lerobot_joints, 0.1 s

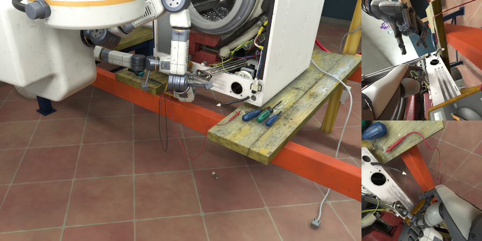R joints -30 127 -66 122 -91 -65 -2, 296 -400 673, 96 28 4, 4 -1 -100, 45, tips 10 14 127, 24 83 129, 4 65 116, -10 40 65, -22 39 58. L joints 50 -14 -90 75 -32 -29 11, 405 -333 680, 88 -40 -25, 35 91 -21, 0, tips 33 -78 94, 28 -110 122, 6 -40 64, -10 -38 59, -22 -38 55. Torso joints 302. Camera -779 -915 1238, 75 39 -53, 47 -88 1
{"right_j1.pos": -30.1, "right_j2.pos": 127.0, "right_j3.pos": -66.0, "right_j4.pos": 122.5, "right_j5.pos": -90.8, "right_j6.pos": -65.2, "right_j7.pos": -2.1, "right_grip.pos": 47, "right_thumb_x.pos": 10.5, "right_thumb_y.pos": 13.9, "right_thumb_z.pos": 126.9, "right_index_x.pos": 24.1, "right_index_y.pos": 83.5, "right_index_z.pos": 129.3, "right_middle_x.pos": 3.6, "right_middle_y.pos": 64.7, "right_middle_z.pos": 116.3, "right_ring_x.pos": -9.7, "right_ring_y.pos": 40.4, "right_ring_z.pos": 65.1, "right_little_x.pos": -21.6, "right_little_y.pos": 39.0, "right_little_z.pos": 58.4, "left_j1.pos": 49.5, "left_j2.pos": -14.0, "left_j3.pos": -89.5, "left_j4.pos": 75.2, "left_j5.pos": -32.0, "left_j6.pos": -29.0, "left_j7.pos": 11.1, "left_grip.pos": 0, "left_thumb_x.pos": 32.8, "left_thumb_y.pos": -78.1, "left_thumb_z.pos": 94.4, "left_index_x.pos": 28.3, "left_index_y.pos": -109.6, "left_index_z.pos": 121.7, "left_middle_x.pos": 5.5, "left_middle_y.pos": -40.4, "left_middle_z.pos": 64.0, "left_ring_x.pos": -10.0, "left_ring_y.pos": -37.9, "left_ring_z.pos": 58.9, "left_little_x.pos": -22.1, "left_little_y.pos": -37.8, "left_little_z.pos": 54.7, "t1.pos": 302.3}

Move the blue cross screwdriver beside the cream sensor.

{"right_j1.pos": -30.1, "right_j2.pos": 127.0, "right_j3.pos": -66.0, "right_j4.pos": 122.5, "right_j5.pos": -90.8, "right_j6.pos": -65.2, "right_j7.pos": -2.1, "right_grip.pos": 99, "right_thumb_x.pos": 13.0, "right_thumb_y.pos": -12.1, "right_thumb_z.pos": 122.2, "right_index_x.pos": 25.3, "right_index_y.pos": 100.5, "right_index_z.pos": 125.3, "right_middle_x.pos": 5.2, "right_middle_y.pos": 100.3, "right_middle_z.pos": 125.0, "right_ring_x.pos": -9.7, "right_ring_y.pos": 40.5, "right_ring_z.pos": 65.8, "right_little_x.pos": -21.0, "right_little_y.pos": 38.9, "right_little_z.pos": 58.8, "left_j1.pos": 49.5, "left_j2.pos": -14.0, "left_j3.pos": -89.6, "left_j4.pos": 75.2, "left_j5.pos": -32.0, "left_j6.pos": -29.0, "left_j7.pos": 11.1, "left_grip.pos": 0, "left_thumb_x.pos": 32.9, "left_thumb_y.pos": -78.2, "left_thumb_z.pos": 95.1, "left_index_x.pos": 28.4, "left_index_y.pos": -109.8, "left_index_z.pos": 121.7, "left_middle_x.pos": 5.5, "left_middle_y.pos": -40.4, "left_middle_z.pos": 63.9, "left_ring_x.pos": -10.4, "left_ring_y.pos": -37.1, "left_ring_z.pos": 59.1, "left_little_x.pos": -22.0, "left_little_y.pos": -37.9, "left_little_z.pos": 54.7, "t1.pos": 302.2}
